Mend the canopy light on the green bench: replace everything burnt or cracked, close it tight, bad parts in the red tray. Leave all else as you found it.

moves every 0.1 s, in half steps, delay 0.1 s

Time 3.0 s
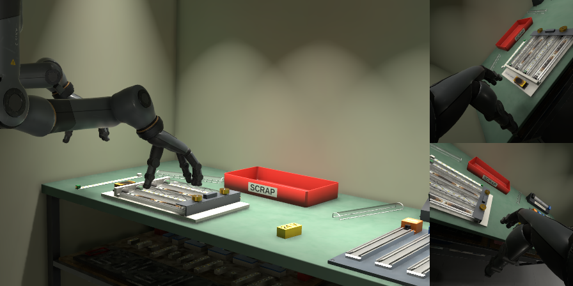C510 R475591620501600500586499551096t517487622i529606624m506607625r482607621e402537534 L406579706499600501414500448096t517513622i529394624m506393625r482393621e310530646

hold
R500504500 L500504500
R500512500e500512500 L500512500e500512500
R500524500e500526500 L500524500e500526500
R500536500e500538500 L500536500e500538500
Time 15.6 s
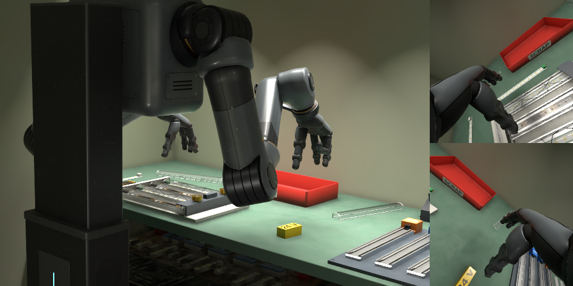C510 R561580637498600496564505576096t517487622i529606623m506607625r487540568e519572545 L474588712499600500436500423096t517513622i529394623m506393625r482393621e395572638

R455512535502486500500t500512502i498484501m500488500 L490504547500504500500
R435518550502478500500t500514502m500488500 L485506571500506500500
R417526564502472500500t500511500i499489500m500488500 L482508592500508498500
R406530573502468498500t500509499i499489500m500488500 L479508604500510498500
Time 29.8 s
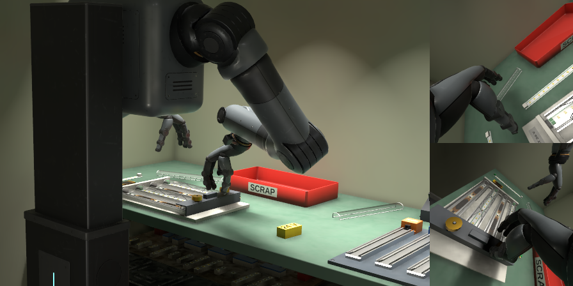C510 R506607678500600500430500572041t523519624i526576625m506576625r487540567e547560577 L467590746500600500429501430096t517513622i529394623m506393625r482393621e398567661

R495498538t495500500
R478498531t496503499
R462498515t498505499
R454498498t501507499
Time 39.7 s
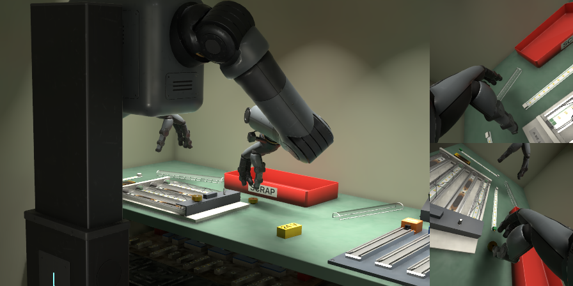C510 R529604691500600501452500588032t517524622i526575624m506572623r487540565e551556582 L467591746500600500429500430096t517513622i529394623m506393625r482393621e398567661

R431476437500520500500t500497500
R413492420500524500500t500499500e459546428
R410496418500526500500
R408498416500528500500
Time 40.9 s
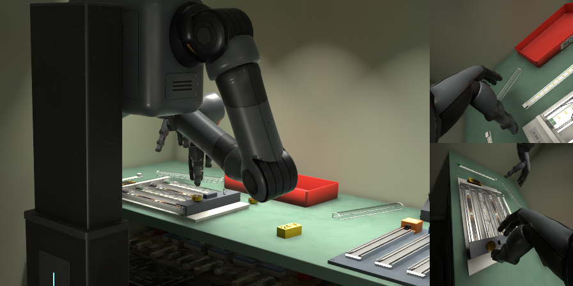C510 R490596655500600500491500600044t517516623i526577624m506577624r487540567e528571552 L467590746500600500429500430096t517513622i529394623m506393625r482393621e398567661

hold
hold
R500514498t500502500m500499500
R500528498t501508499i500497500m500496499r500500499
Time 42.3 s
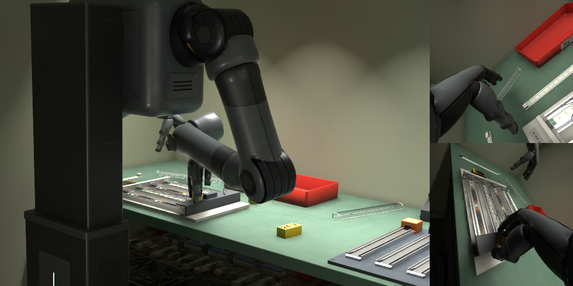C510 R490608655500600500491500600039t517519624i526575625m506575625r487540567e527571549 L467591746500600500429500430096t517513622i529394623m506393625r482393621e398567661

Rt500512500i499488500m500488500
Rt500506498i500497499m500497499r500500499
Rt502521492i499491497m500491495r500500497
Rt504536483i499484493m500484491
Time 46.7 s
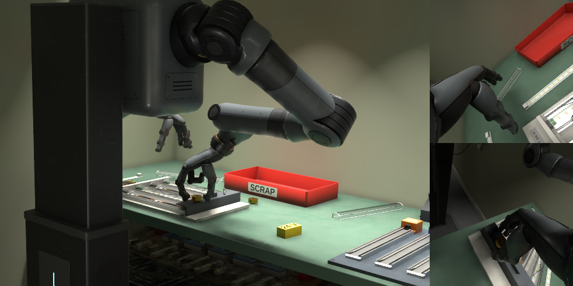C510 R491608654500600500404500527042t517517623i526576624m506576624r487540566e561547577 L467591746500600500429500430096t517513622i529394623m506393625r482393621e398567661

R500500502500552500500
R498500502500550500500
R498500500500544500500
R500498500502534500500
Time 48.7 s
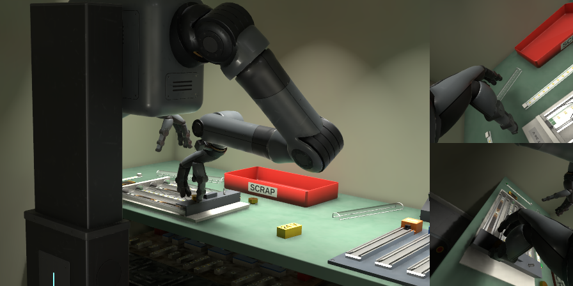C510 R489608658501600500431500572045t522514624i526576624m506576624r487540566e552558566 L467590746500600500429501430096t517513622i529394623m506393625r482393621e398567661

R489498537t495502499
R470498526t496506500
R456498511t498508500
R455498488t502510500
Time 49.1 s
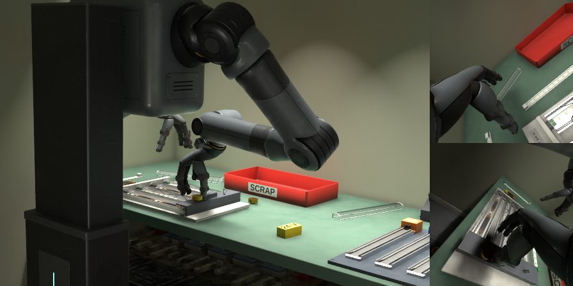C510 R487608665501600500431501572050t512509623i526576624m506576624r487540566e551558572 L467591746500600500429500430096t517513622i529394623m506393625r482393621e398568661

R466500463500500502500t506510500
R486500450t511506500
R513502449t511498501
R532504468t507494501
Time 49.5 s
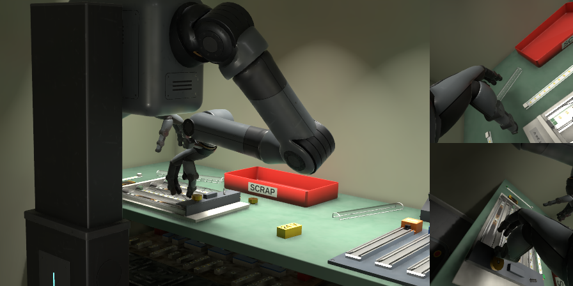C510 R481607659500600501430500572033t516527622i526576624m506576624r487540566e549560570 L467591747501600500429500430096t517513622i529394623m506393625r482393621e398567661

R543504491t503491501
R541504513t499490501
R528502532t496491501
R509500539t494496501
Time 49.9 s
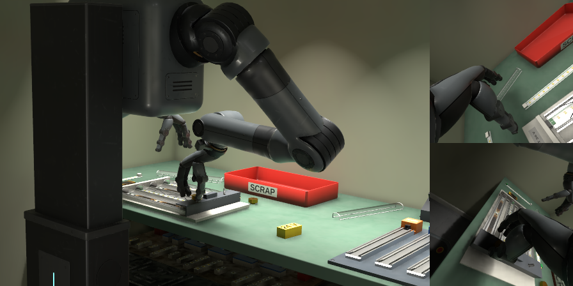C510 R489607658500600500431500572044t524516624i526576624m506576624r487540566e553557566 L467590746500600500429501430096t517513622i529394623m506393625r482393621e398567661

R487498539t494501500
R470498526t495505500
R457498509t498509499
R456498496t501511500
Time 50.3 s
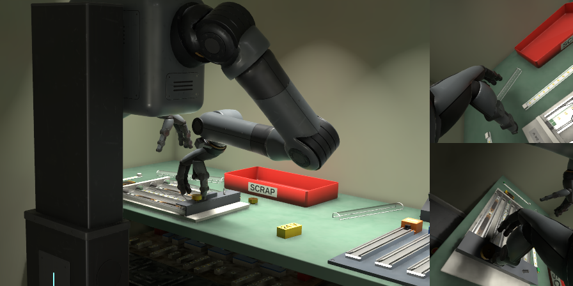C510 R487607665501600500431500572051t512508624i526576624m506576624r487540566e551558572 L467591746500600500429500430096t517513622i529394623m506393625r482393621e398568661

Rt506512500
Rt509508500
Rt507503500
Rt503499500
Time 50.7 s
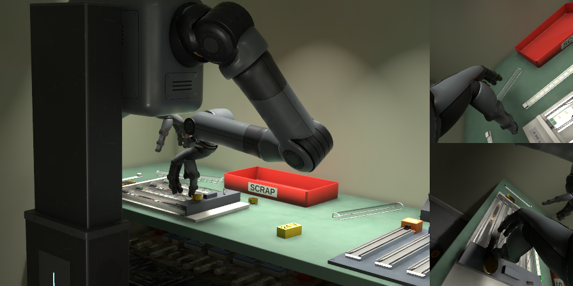C510 R482607664500600500430500572038t516521623i526576624m506576624r487540566e549560574 L467590746500600500429501430096t517513622i529394623m506393625r482393621e398567661

Rt500497500
Rt499495500
R502502500
Rt498495501
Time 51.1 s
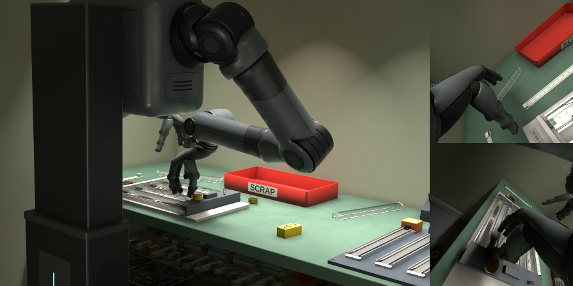C510 R482607664500600500431500572038t518521623i526576624m506576624r487540566e549560574 L467591746500600500429500430096t517513622i529394623m506393625r482393621e398567661

Rt498494501
Rt497494501
hold
R502502496t497493500
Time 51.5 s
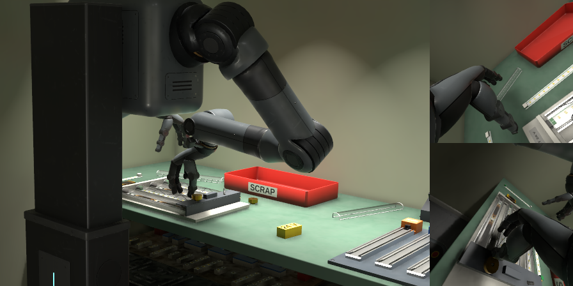C510 R482607664500600500431500572039t518520624i526576624m506576624r487540566e549560574 L467591746500600500429501430096t517513622i529394623m506393625r482393621e398567661

R501502480t497493500
R501502462t497492500
R514502457
R529504461t500487501
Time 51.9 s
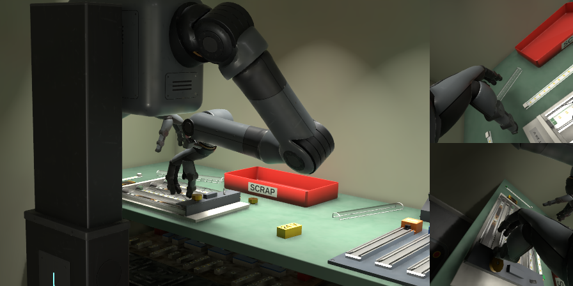C510 R481607660500600501430499572036t516524623i526576624m506576624r487540566e549560571 L467591747500600500429500430096t517513622i529394623m506393625r482393621e398567661

R543504481t498485501
R546504504t496487500
R533500524t498495500
R516500534t500504500
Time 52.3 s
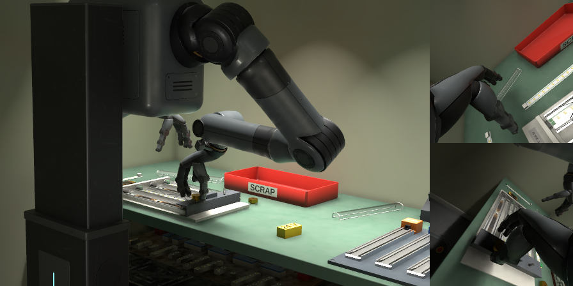C510 R489607658500600501431500572049t515510624i526576624m506576624r487540566e553557565 L467590746500600500429501430096t517513622i529394623m506393625r482393621e398567661

R493500535t501507500
R476498531t501507500
R464498516t501505500
R456498498t503507500
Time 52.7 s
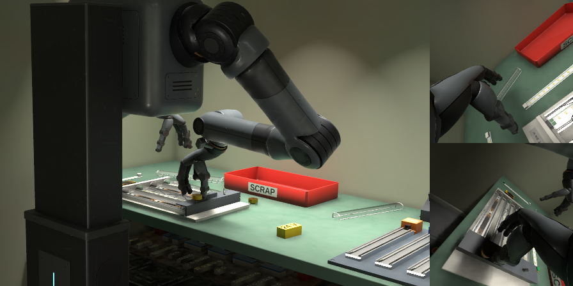C510 R487607665501600500431500572047t514512624i526576624m506576624r487540566e552557572 L467590746500600500429500430096t517513622i529394623m506393625r482393621e398567661

R463498475t506507500
R476500455t509505500
R500502450t508499500
R525504459t505494501
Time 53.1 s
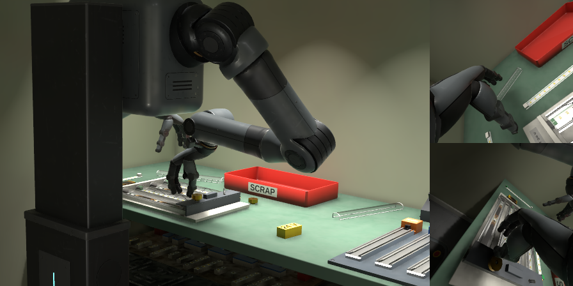C510 R481607660500600500430500571034t517525623i526576624m506576624r487540566e550559571 L467591747500600500429500430096t517513622i529394623m506393625r482393621e398567661

R541504481t502492501
R544504504t499490501
R531500524t497493501
R517498537t496496500
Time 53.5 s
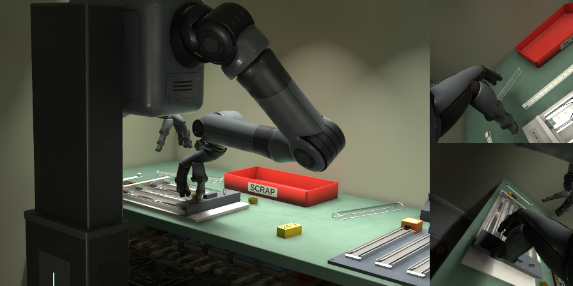C510 R489607657500600500431500572043t522516624i526576624m506576624r487540566e553557566 L467590746500600500429501430096t517513622i529394623m506393625r482393621e398567661

R495500538t496499500
R478498531t496503500
R462498515t498505500
R454498498t501508500
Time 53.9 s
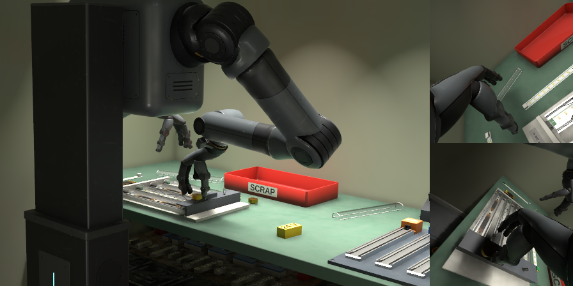C510 R488607665501600500431500572050t514509624i526576624m506576624r487540566e552557572 L467591746500600500429500430096t517513622i529394623m506393625r482393621e398567661

R461498475t504510500
R476500455t509510500
R499502447t512503501
R524504455t509495501
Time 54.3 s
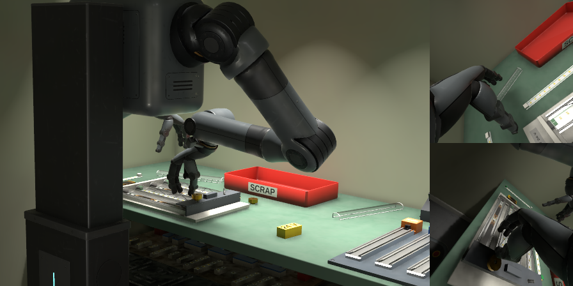C510 R481607661500600501430500571032t514527622i526576624m506576624r487540566e550559572 L467591747500600500429500430096t517513622i529394623m506393625r482393621e398567661

R539504479t504491501
R542502505t501492501
R529500526t499494500
R514500536t497497500
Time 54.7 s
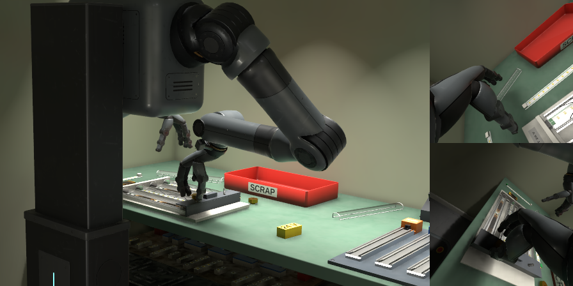C510 R489607658500600501431500572042t522517624i526576624m506576624r487540566e553557566 L467590746500600500429501430096t517513622i529394623m506393625r482393621e398567661

R493500535t497500500
R476498529t497503500
R462498515t499505500
R454500498t501507500
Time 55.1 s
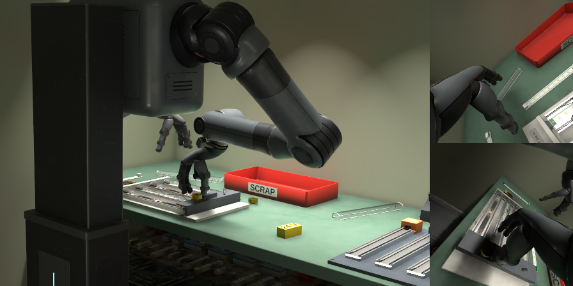C510 R488607665500600500430500572047t515512624i526576624m506576624r487540566e553557572 L467591746500600500429500430096t517513622i529394623m506393625r482393621e398567661

R461500473t504507500
R480500453t506503500
R508500453t504498501
R527502465t502495501
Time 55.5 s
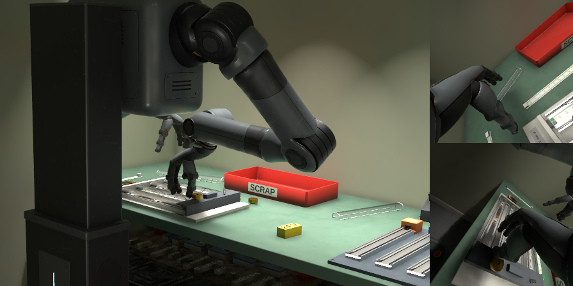C510 R481607660500600500430500572036t518524623i526576624m506576624r487540566e550559571 L466591747501600500429501430096t517513622i529394623m506393625r482393621e398567661

R538502487t499494501
R540502503t498495500
R530502500500506500500
R518502486500510500500t498499500
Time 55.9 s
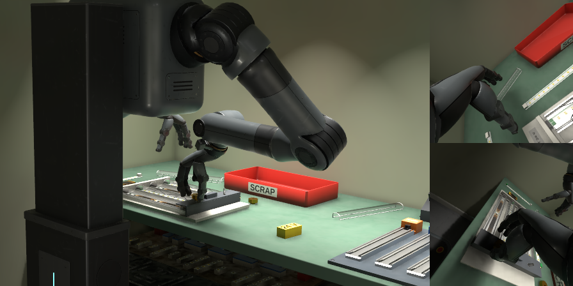C510 R489607657500600501431500572043t519516624i526576624m506576624r487540566e554556565 L467591746500600500429500430096t517513622i529394623m506393625r482393621e398567661

R508500483500508500500t499501500
R503500492t499501500
R500500500
hold
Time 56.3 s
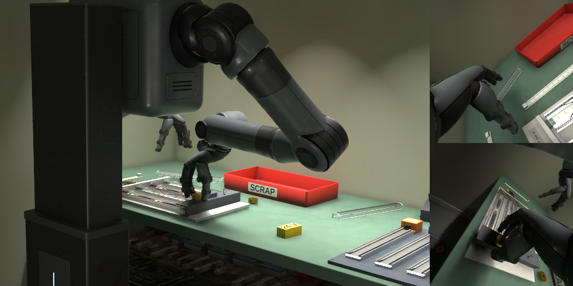C510 R491607655500600501434500576043t517517624i526576624m506576624r487540566e554556561 L467590746500600500429501430096t517513622i529394623m506393625r482393621e398567661

hold
hold
hold
R498500498
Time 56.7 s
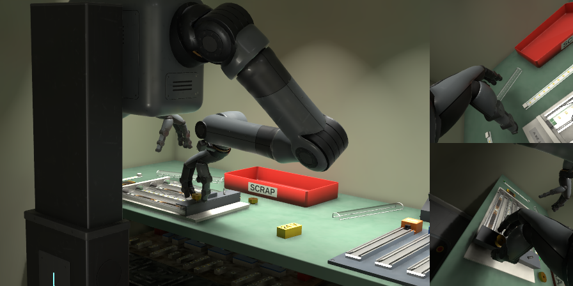C510 R491607655500600500434500575043t517517624i526576624m506576624r487540566e554556561 L467591746500600500429500430096t517513622i529394623m506393625r482393621e398567661

hold
hold
hold
hold
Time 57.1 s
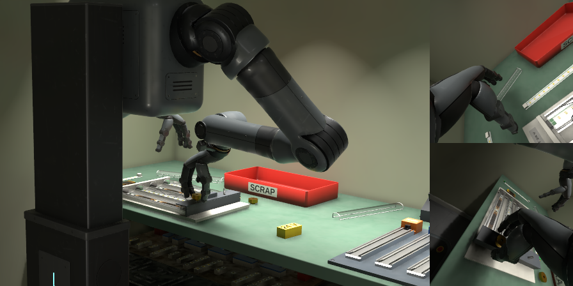C510 R490607655500600500434500575043t517517624i526576624m506576624r487540566e554556561 L467591746500600500429500430096t517513622i529394623m506393625r482393621e398567661

Rt500506500i500496500m500495500
hold
Ri500496500
Rt500505499i500496500m500495500
Rt500505499i500496500
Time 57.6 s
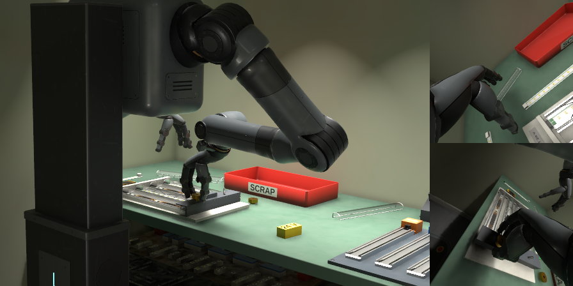C510 R490607655500600500434500575033t517522624i526572624m506572624r487540566e554556561 L467590746500600500429500430096t517513622i529394623m506393625r482393621e398567661

Rt500504500i500496500m500495500
Rt500503500i500496500m500495500
Rt500503500i500496500m500495500
Rt500503500i500496500m500501500
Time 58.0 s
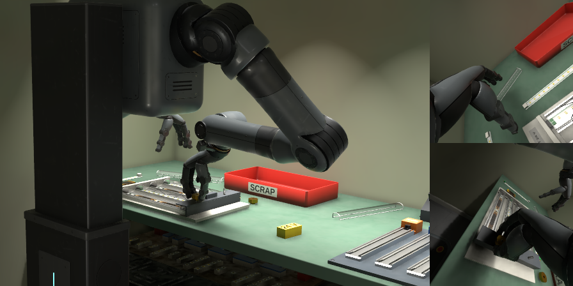C510 R490607655500600500434500575024t517527623i525567624m506567625r487540566e554556561 L467591746500600500429500430096t517513622i529394623m506393625r482393621e398567661

Rt500499500i500496500
Ri500496500
Rt500503500i500499500m500497500
Rt500508499i500498499m500495499r500500498
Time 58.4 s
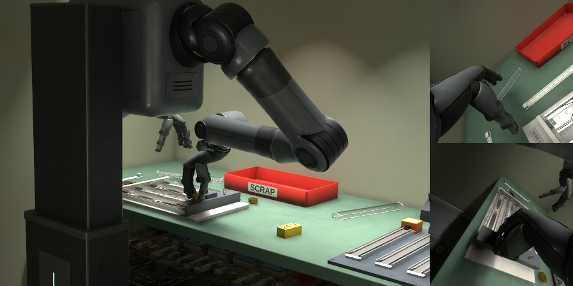C510 R490607655500600500434500575022t517527623i525564625m506568625r487540566e554556561 L467590746500600500429500430096t517513622i529394623m506393625r482393621e398567661

Rt500509498i500497499m500494498r500500497
R500500500500494500500t501510498i500496499
R500498500500486500500t501511497i500495499m500494498r500500497
R502498500500470500500t501512496i500495498m500493497r500500497
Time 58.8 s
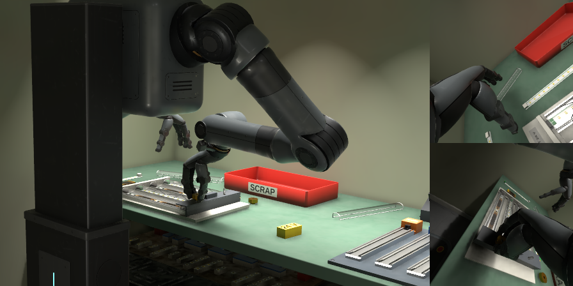C510 R490607655500600500433500574019t517529623i525563624m506566625r487540564e554556562 L467590746500600500429500430096t517513622i529394623m506393625r482393621e398567661

R502500498500448500500t501513496i499493498m500492497e534460547
R502500500500438500500t501514496m500491497r500500497
R502498500500438500500t501515496i499492498
R500492498500454500500t501517495m500490497r500501497
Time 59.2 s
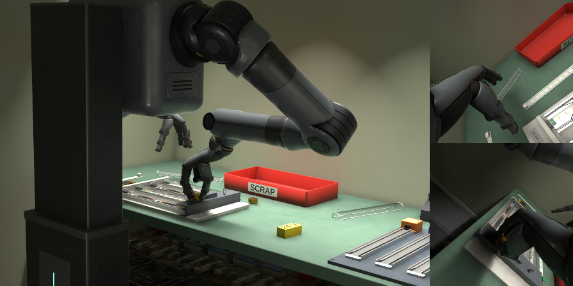C510 R491607655500600501413500549018t517530623i525563624m506566624r487541561e560549571 L467590746500600500429501430096t517513622i529394623m506393625r482393621e398567661

R500482498500474500500t501518494i499491497
R500476498498490500500t501515496i499493498m500491497r500501498
R500474500t501512496i500494498m500492497r500501498
R500482500t501512497
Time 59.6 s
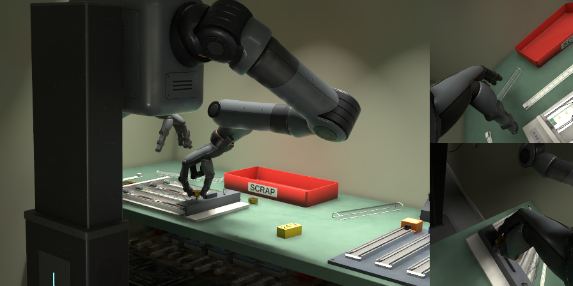C510 R491604654501600501404500527017t517530623i525562624m506566625r487542558e563544577 L467591746500600500429500430096t517513622i529394623m506393625r482393621e398567661

R500492500r500501499
hold
hold
R506492503500502500500
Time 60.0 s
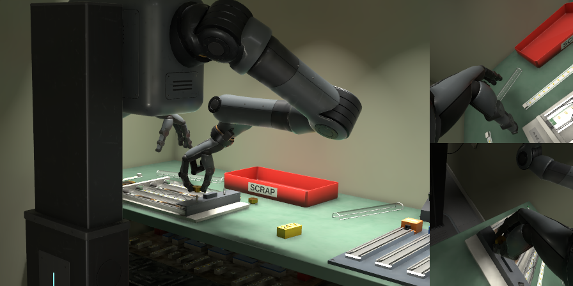C510 R491602655501600500404501528018t517529623i525562624m506565625r486543556e564543578 L467591746500600500429500430096t517513622i529394623m506393625r482393621e398567661

R515484508500506500500
R538488521500516500500
R562496534500528500500
R585502547500538500500
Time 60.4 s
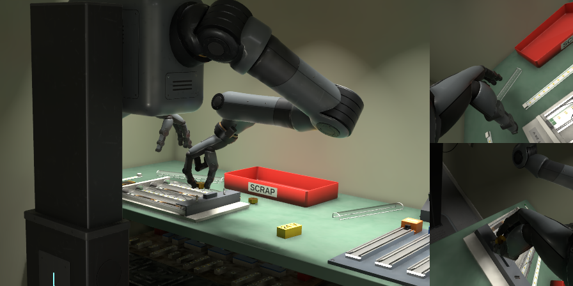C510 R494600657501600500406501533018t517529623i525562624m506565625r486543556e565542577 L467590746500600500429501430096t517513622i529394623m506393625r482393621e398567661

R600502555500544500500
R602500555500548500500
R604500558500548500500t501515496
R604500558500546500500
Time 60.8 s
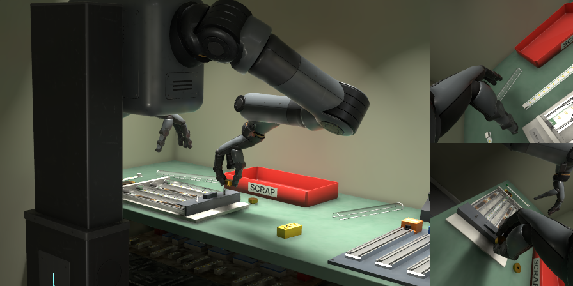C510 R515600668500600500421500561018t517529623i525562624m506565625r486543556e566540573 L467591746500600500429500430096t517513622i529394623m506393625r482393621e398567661

R602504557500546500500t501516495m500491496
R585518547500540498500t501518494i499493498m500490496
R566536537502530498500t502519494i499492498
R536556521502518498500
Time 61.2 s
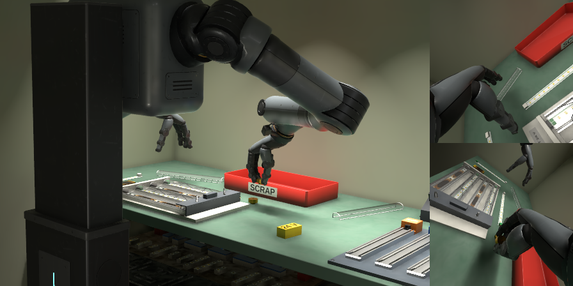C510 R536601680500600499445500583017t517530623i525562624m506565625r486543556e566540574 L467591746500600500429500430096t517513622i529394623m506393625r482393621e398567661

R511566507
R498562500
R496546498
R498532500t501516496i500493498m500491497
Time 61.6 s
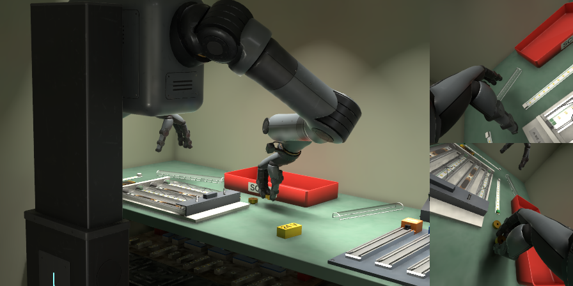C510 R541614682500600500452500588017t517530623i525562624m506565625r486543556e562545576 L467591746500600500429500430096t517513622i529394623m506393625r482393621e398567661

R498522500t501513496i500495498m500492497
R498512500
Rt501514496
Rt501516495i500494498m500491496
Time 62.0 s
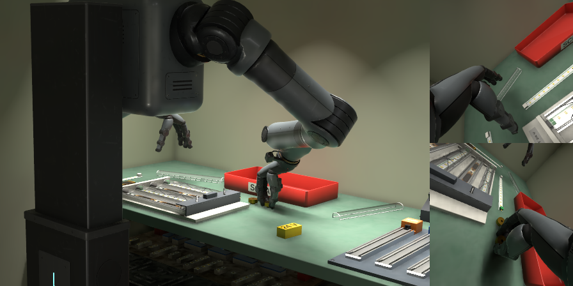C510 R540618683500600501452500587018t517529623i525562624m506565625r486543556e561547577 L467590746500600500429501430096t517513622i529394623m506393625r482393621e398567661

Rt501518495i499493498m500490496
Rt501514496i500494498m500492497
Rt500505499i500498500m500497500
Rt500499500i500501500m500501500
Rt500499500i500502500m500501500
